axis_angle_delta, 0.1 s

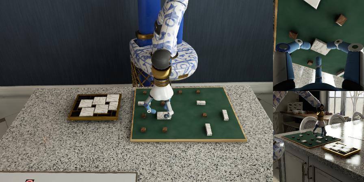R 502 -215 33, 1 1 -100, 39 92 1, 49, tips 0 -32 133, 28 16 134, -29 16 133. Base. Camera 1227 -547 694, -79 25 -56, 33 94 -5

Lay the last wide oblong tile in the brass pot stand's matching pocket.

position: 0.0 0.0 -0.7; rotation: -0.10 -0.42 0.90 0.5; thumb: 0.0 0.0 0.0; index: 0.0 0.0 0.0; middle: 0.0 0.0 0.0
base: 0.0 0.0 0.0
